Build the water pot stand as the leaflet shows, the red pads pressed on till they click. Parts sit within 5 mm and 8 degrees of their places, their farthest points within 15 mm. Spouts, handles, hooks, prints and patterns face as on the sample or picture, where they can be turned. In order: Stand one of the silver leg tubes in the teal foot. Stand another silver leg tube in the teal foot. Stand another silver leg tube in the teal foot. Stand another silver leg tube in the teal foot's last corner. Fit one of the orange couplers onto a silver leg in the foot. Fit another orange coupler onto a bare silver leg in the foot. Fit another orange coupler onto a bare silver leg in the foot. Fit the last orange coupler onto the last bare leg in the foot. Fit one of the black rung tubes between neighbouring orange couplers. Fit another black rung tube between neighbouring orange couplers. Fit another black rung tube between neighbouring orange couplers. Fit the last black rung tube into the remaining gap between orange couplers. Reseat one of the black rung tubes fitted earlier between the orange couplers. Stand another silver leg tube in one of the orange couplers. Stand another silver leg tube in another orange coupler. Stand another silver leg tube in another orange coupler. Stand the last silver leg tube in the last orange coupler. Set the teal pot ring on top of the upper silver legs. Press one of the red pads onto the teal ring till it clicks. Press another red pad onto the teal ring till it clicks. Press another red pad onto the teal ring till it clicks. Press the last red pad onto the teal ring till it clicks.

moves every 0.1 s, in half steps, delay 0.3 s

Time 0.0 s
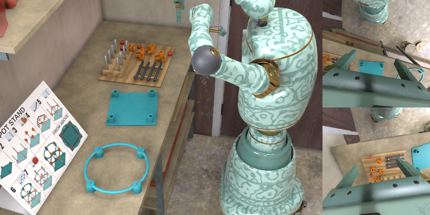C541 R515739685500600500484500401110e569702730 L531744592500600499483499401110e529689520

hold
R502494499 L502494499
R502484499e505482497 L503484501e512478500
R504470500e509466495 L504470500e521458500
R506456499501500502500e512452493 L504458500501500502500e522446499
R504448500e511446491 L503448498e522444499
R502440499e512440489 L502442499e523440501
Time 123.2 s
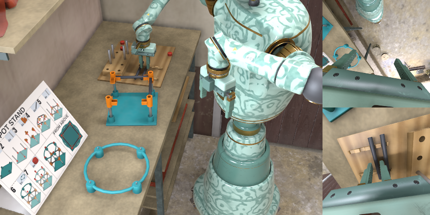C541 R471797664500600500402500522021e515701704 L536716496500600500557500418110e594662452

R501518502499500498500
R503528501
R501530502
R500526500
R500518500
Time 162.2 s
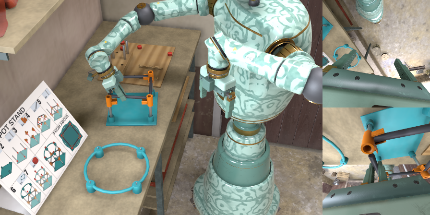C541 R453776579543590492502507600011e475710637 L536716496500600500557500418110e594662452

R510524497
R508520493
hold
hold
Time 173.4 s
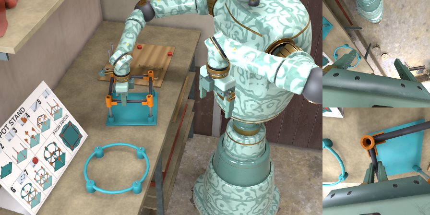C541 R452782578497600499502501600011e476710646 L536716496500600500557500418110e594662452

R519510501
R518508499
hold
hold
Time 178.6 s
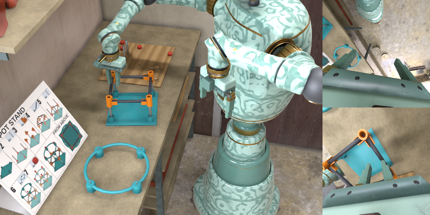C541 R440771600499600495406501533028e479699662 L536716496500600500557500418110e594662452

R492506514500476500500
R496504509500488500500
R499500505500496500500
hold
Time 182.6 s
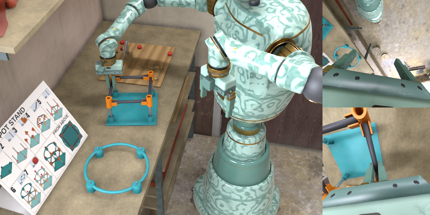C541 R436782605499600490400499500011e480704663 L537716496500600499557499418110e594662452

R501502506
R500500509
hold
hold
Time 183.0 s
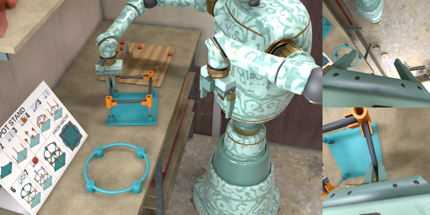C541 R436782605500599490400500500011e480704664 L537716496500600500557500418110e594662452

hold
R500504504
R501506506
R500506509
R501506511
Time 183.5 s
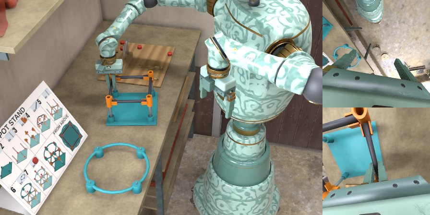C541 R436782606500599490400500500011e480704665 L536716496500600500557500418110e594662452

hold
hold
hold
R501502502
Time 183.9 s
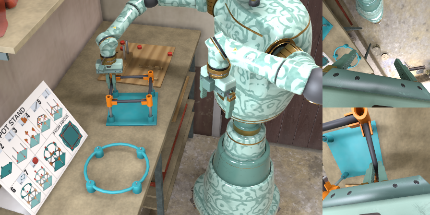C541 R436782607499599489400499500011e481704665 L536716496500600500557500418110e594662452

R502500499
hold
R500498500500500500514
hold
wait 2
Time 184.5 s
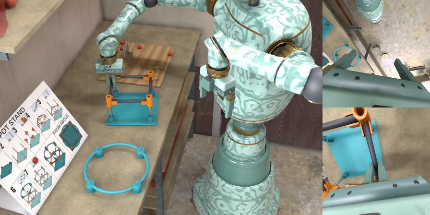C541 R436782607500599489400500500011e481704666 L536716496500600500557500418110e594662452

R502496499
R502482499
R501466502500502500509
R499450507500512500500
R500444516498524501500
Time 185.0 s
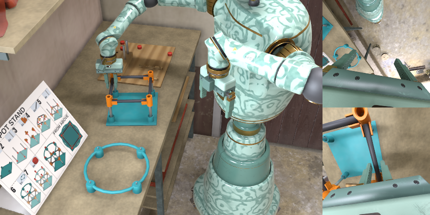C541 R437781606500599489400500500025e481704665 L536716496500600500557500418110e594662452

R495450535498534501500
R491464553498538501500
R491478565498540501500
R491486569498540501500e525488543
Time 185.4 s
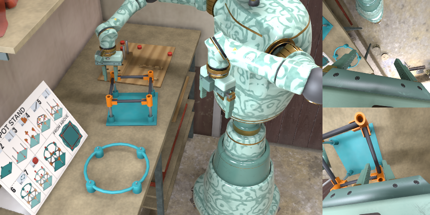C541 R436771609498599489401499511034e482700669 L536716496500600500557500418110e594662452

R490492570498538501500
R490496570498538501500
R490498570498540501500
R491502572498540501500
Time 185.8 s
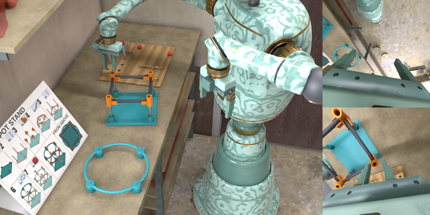C541 R434767622494599489408499539034e487697678 L536716496500600500557500418110e594662452

R490504570498540501500
R490506570498540501500
R489508569500540500500
R491510569500538500500
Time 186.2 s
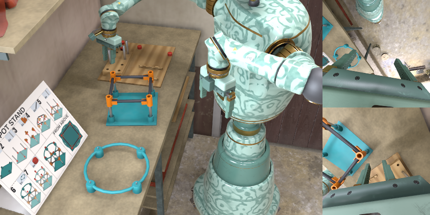C541 R432767637490599490422499563034e493697686 L536716496500600500557500418110e594663452

R490512570498538501500
R490512570499538503500
R490512570499540503500
R490512568498540501500
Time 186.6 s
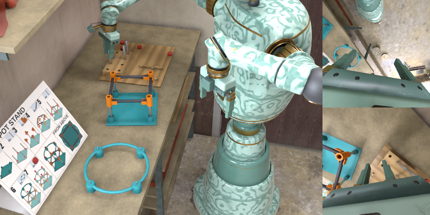C541 R430769651487599492444499583034e498698691 L536716496500600500557500418110e594663452

R490512570498540501500
R490512568498538501500
R493512552498530501500
R497514534500522500500
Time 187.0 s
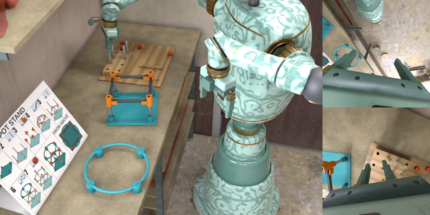C541 R428771666484599495469500595034e501699695 L536716496500600500557500418110e594663452

R498510520501512502500
R498506508501506502500
hold
hold
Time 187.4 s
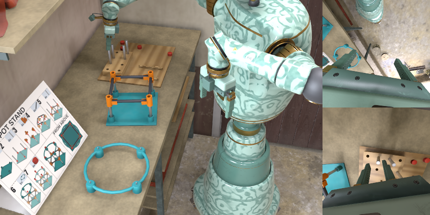C541 R426774676483599498489500599034e503700696 L536716496500600500557500418110e594663452

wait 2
R503510501
R505524501
R504536502
R501538502
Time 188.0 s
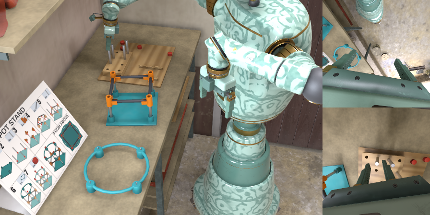C541 R426775677482598498491500600034e503700696 L536716496500600500557500418110e594663452

R500534500
R502526499
R502514499500500500500
hold
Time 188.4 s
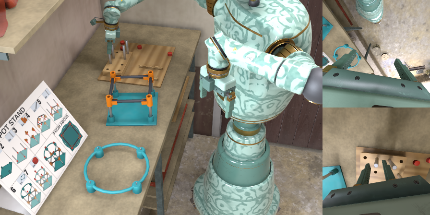C541 R427781677482598498490500600034e502702695 L536716496500600500557500418110e594663452

hold
R500500500500500500466
hold
hold
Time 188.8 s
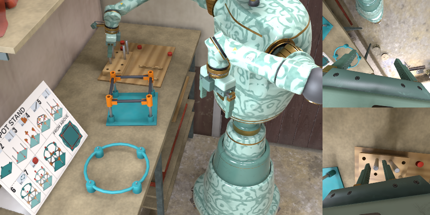C541 R427785677483598498491500600034e502703694 L536716496500600500557500418110e594663452

hold
R500496500
R500482500
R500466500
R503452501
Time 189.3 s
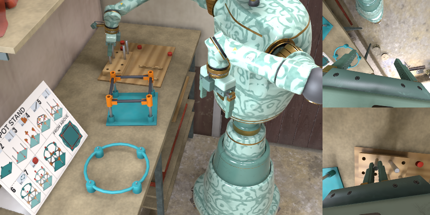C541 R427785677483598498491500600011e501703694 L536716496500600500557500418110e594663452

R502444496
R503432482
R505430460e502474503
R509432435e493478495
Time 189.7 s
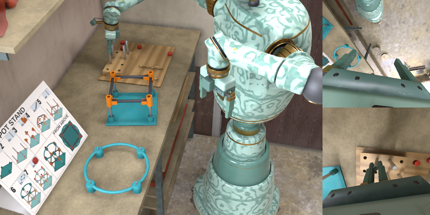C541 R427779677483598498490500600011e503702696 L536716496500600500557500418110e594663452

R511436415
R514442407
R513444405
R514448404
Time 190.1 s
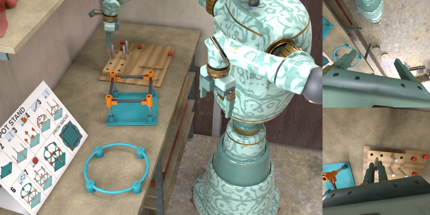C541 R428765669482598498491500600011e504697697 L536716496500600500557499418110e594662452

R512450401
R513456398
R515464397
R515472397
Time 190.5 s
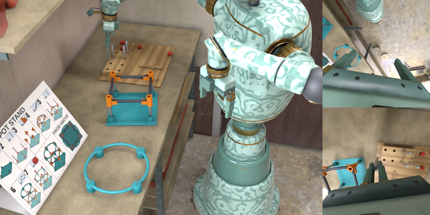C541 R430754650482598498491500600011e499695692 L536716496500600500557499418110e594662452

R514478395e458484443
R514486391e458480434
R514494391e460486431
R515500390e459498424
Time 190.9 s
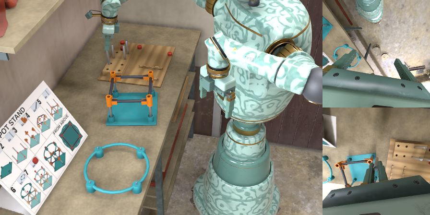C541 R433746628482598498491500600011e491692683 L536716496500600500557499418110e594662452

R515508393
R514510400
R510504409
R511506434500500500500
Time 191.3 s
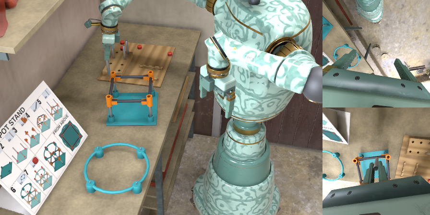C541 R435744605482598498491500600011e482689669 L536716496500600500557499418110e594662452

R506504458
R504502479
R502502492
hold
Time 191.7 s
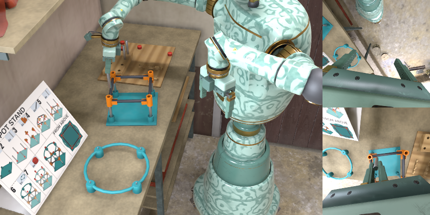C541 R438746587483598499491500600011e477690654 L536716496500600500557500418110e594663452

R500498500
R500498500
hold
hold
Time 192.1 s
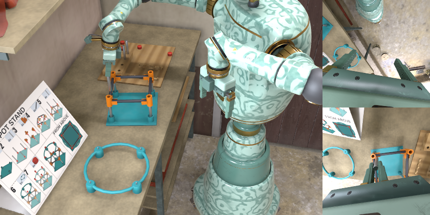C541 R438747584483598498491500600011e476690651 L536716496500600500557500418110e594663452

R498504492
R495510482
R494518478
R494520481499498503500
R496518489
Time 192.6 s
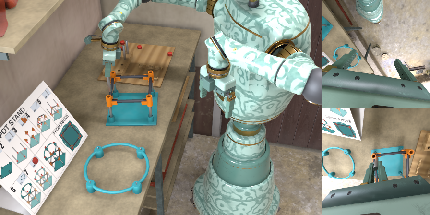C541 R438748583483599498491500600011e476690651 L536716496500600500557500418110e594663452

R500514496
R502512499
R500514500
R500520500
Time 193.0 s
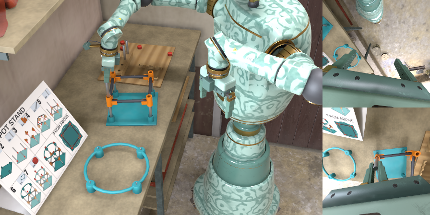C541 R436752579482598498490500599011e475693647 L536716496500600500557500418110e594663452

R500526500
R501530502
R501534502
R500534500
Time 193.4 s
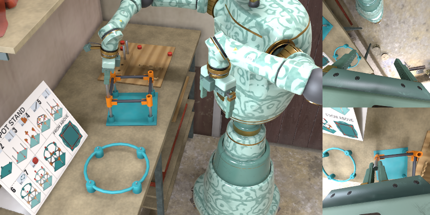C541 R436754579481598498490500599011e475694647 L537716496500600500557500418110e594663452

R500530500
R501524502
hold
R499520503
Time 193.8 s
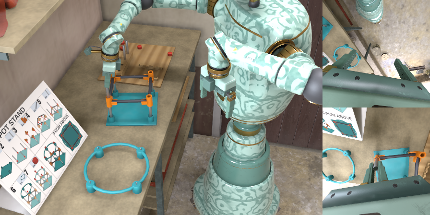C541 R436757579481598498490500599011e475696647 L537716496500600500557500418110e594663452

hold
R499516503
R501508502
R502500503
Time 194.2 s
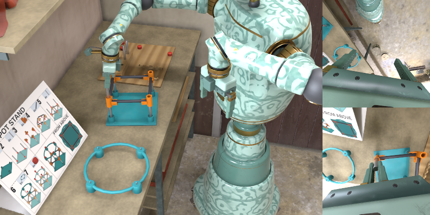C541 R436758579481598498490500599011e475697646 L537716496500600500557500418110e594663452

R502498503
R501498502501502497522
hold
hold
hold
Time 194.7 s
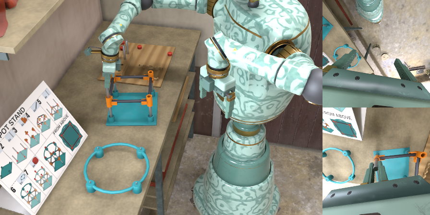C541 R436758579481598498490500599011e475696647 L536716496500600500557500418110e594663452

R501498502
R501484502
R501466502
R503450501
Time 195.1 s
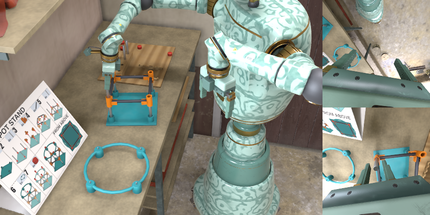C541 R436758579482598498491500600033e475696646 L536716496500600500557500418110e594663452

R501446506
R499458535500502500500
R496476566500506500500
R493500594500508500500
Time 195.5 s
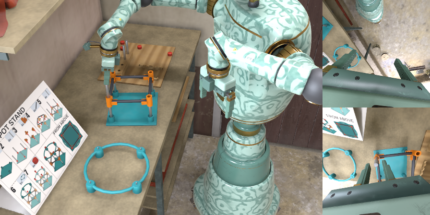C541 R436750579482598498491500600033e475693647 L536716496500600500557500418110e594663452

R492518603500506500500
R491528606500506500500
R493530605502508499500
R494530607502508499500
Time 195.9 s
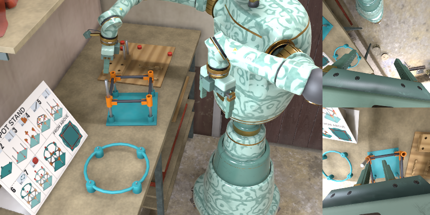C541 R435747594482598499495500600033e477690657 L536716496500600500557500418110e594663452

R494528607500506500500
R491528606500506500500
R492528608500508500500
R492530608500508500500
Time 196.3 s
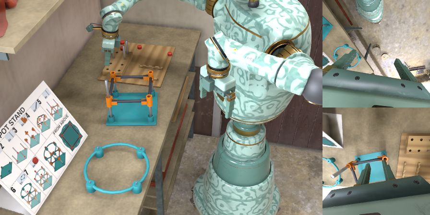C541 R434753616482598500500500600033e484694674 L536716496500600500557500418110e594663452

R492530608500508500500
R491528606502508499500
R493528605502508499500
R493528605500506500500
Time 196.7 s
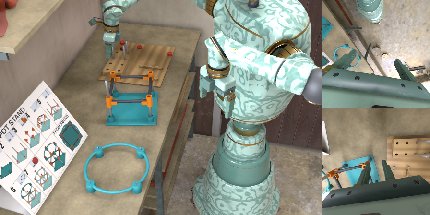C541 R432759638482598500504500600033e493697687 L536716496500600500557500418110e594663452

R493528605500506500500
R491528606500508500500
R492528603500508500500
R493528601500506500500
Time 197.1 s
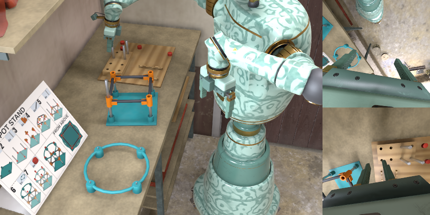C541 R431765660483598501509500600033e501699695 L536716496500600500557500418110e594663452

R493524589501506502500
R495520563
R498518538
R500512516500502500500
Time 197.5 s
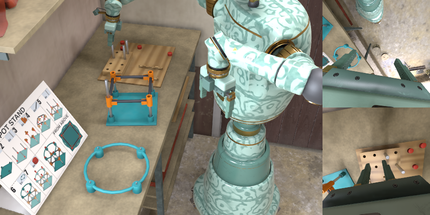C541 R430771682483599502514500599033e507700699 L536716496500600500557500418110e594663452

R499506507
hold
hold
hold
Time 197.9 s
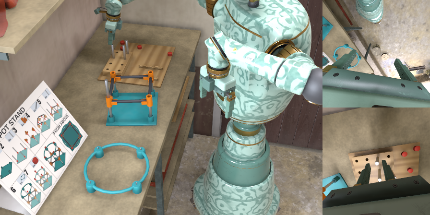C541 R429775689483598502516500599033e508701699 L536716496500600500557500418110e594663452

hold
hold
R501498497
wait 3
R503512501
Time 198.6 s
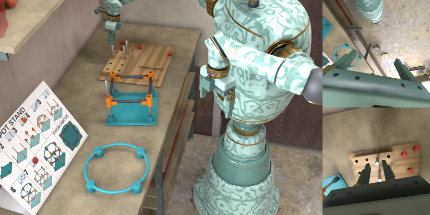C541 R429775689483598503516500599033e507701699 L536716496500600500557500418110e594663452

R504526500
R503536501
R502538499
R502534499500502500500
R501528502
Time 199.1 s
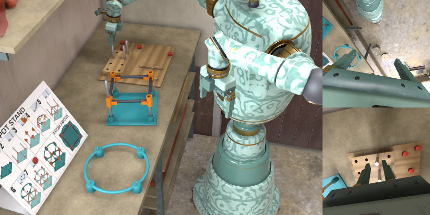C541 R429777689483598503516500599033e507701699 L536716496500600500557500418110e594663452

R501514502
hold
hold
R500500500500500500467
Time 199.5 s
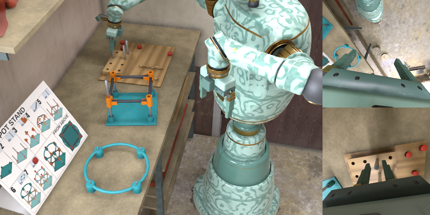C541 R429784689483598503517500599033e506703698 L536716496500600500557500418110e594663452

hold
hold
hold
R502496499
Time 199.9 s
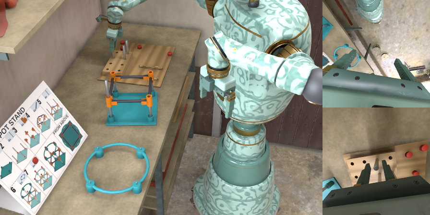C541 R430785689483598503517500599032e505703698 L536716496500600500557500418110e594663452

R501482497
R499464498
R502448499
R501440495
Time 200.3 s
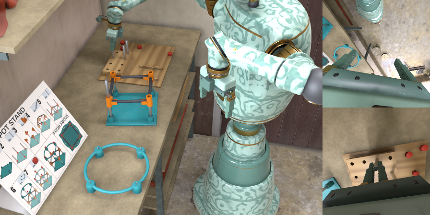C541 R430785689483599503517500599011e505703698 L536716496500600500557500418110e594663452

R506436471
R510438446
R513444419
R515456402e483488491
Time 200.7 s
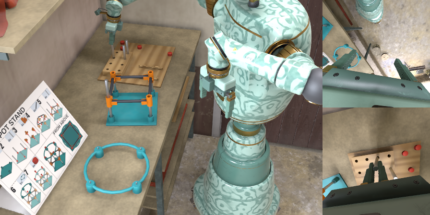C541 R430774688483598503517500599011e508701699 L536716496500600500557500418110e594663452

R517460393e478486485
R519460392
R520462394
R518464395
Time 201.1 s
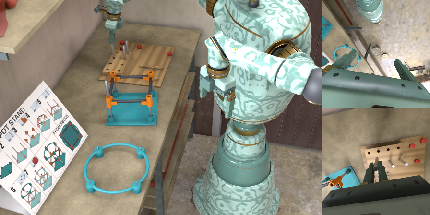C541 R432764670483598503517500599011e507699699 L536716496500600500557499418110e594663452

R517462393
R517462393500498500500
R518464398
R516466408
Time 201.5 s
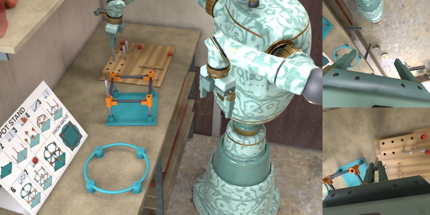C541 R436756648483598503517500598011e501697695 L536716496500600500557499418110e594663452

R512474433
R507484457
R504492479
R501496490
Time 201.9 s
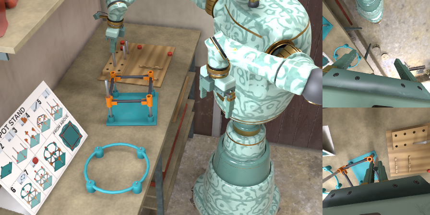C541 R439748628482598503517500599011e493694686 L536716496500600500557499418110e594663452

hold
hold
hold
hold
